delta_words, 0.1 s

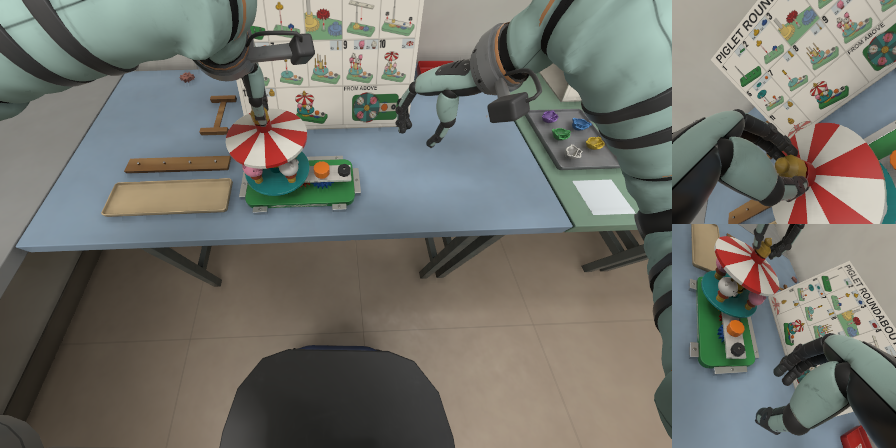R 126 261 297, 0 100 0, -70 0 72, 35, tips 12 15 105, 20 63 105, 5 63 105. L -120 249 330, 0 100 -1, 26 -1 -97, 22, tips 13 -23 104, 20 -56 106, 5 -58 106. Base. Head 1 46. Camera 440, 0 88 47, 100 1 0

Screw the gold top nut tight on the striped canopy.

R left 1 close 1t500500500i500499500m500500500 L left 1 down 1 cw 27 close 17t501489497i499507498m500506498 B500500500
